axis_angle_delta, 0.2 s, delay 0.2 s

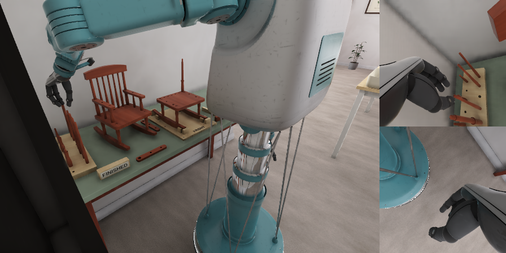R 36 -299 542, -66 -6 -75, 74 7 -67, 24, tips 15 19 124, 16 74 126, 6 43 74. L 552 501 956, 0 0 -100, -82 -58 0, 20, tips 15 -29 124, 24 -64 125, 6 -64 125. Base. Camera -310 647 1260, 63 -60 -49, -69 -73 0

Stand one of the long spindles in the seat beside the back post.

right position: 0.0 0.0 0.0; gripper: 2.5; thumb: 0.0 0.0 0.1; index: 0.0 0.0 0.0; middle: 0.0 0.0 0.1
left position: 0.0 -0.1 -1.2; rotation: 0.67 -0.60 0.43 0.3; gripper: 2.0; thumb: 0.0 0.0 0.0; index: 0.0 0.0 0.0; middle: 0.0 0.0 0.0
base: 0.0 0.0 0.0
